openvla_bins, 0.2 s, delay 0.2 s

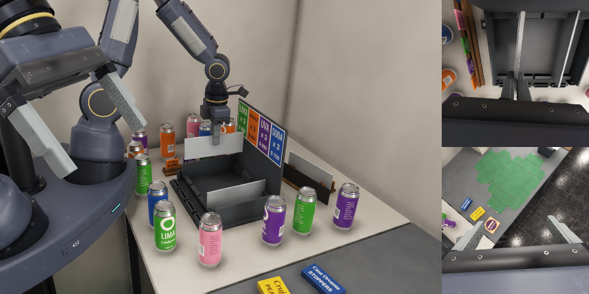R -128 -8 394, 54 83 15, -38 40 -83, 110. L -18 -21 1103, -4 89 44, 35 43 -83, 4. Base. Camera 1467, 4 -89 -45

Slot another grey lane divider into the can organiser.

128 128 128 128 128 128 255 128 132 130 128 127 128 1 128 128 128
